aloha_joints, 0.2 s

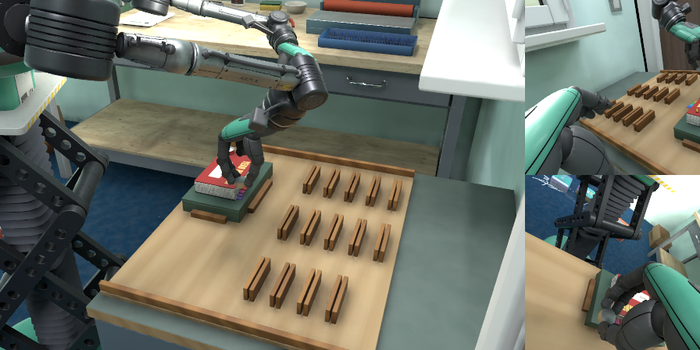R joints 95 41 -113 71 133 -89 -123, 449 -217 119, -3 2 -100, -82 57 4, 14, tips 15 31 124, 24 60 125, 6 61 125, -10 41 57, -22 41 51. L joints 62 39 -67 57 141 -60 -63, 573 128 137, -14 -61 -78, -55 71 -45, 96, tips 15 12 123, 21 -106 124, 4 -106 125, -13 -107 122, -28 -104 102. Torso joints 324. Base. Camera 446 -974 580, 5 86 -52, 100 -6 0
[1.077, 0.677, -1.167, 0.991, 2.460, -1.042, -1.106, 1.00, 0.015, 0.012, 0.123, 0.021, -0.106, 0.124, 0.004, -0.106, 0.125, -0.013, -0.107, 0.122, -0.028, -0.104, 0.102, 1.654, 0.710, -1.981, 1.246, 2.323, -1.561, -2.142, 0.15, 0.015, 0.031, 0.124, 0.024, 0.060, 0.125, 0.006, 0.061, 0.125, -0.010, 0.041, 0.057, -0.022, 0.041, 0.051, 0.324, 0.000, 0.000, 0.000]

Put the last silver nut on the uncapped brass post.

[1.075, 0.676, -1.167, 0.988, 2.461, -1.043, -1.109, 1.00, 0.015, 0.012, 0.123, 0.021, -0.106, 0.124, 0.004, -0.106, 0.125, -0.013, -0.107, 0.122, -0.028, -0.104, 0.102, 1.643, 0.552, -1.968, 1.185, 2.339, -1.569, -2.136, 0.00, 0.016, 0.036, 0.123, 0.023, 0.058, 0.124, 0.006, 0.059, 0.124, -0.011, 0.043, 0.056, -0.021, 0.041, 0.051, 0.324, 0.000, 0.000, 0.000]
